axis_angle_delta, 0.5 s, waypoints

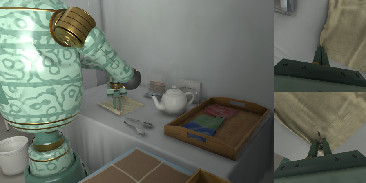R 423 19 21, 1 3 -100, 78 -63 -1, 17. L 575 159 24, 28 -9 -96, -96 -1 -28, 2. Base. Camera -332 -884 495, 68 66 -31, 69 -72 -5

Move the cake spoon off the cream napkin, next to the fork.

right position: 0.0 0.0 -0.8; rotation: -0.27 -0.94 -0.23 0.1
left position: 0.0 0.0 0.0; gripper: 0.3
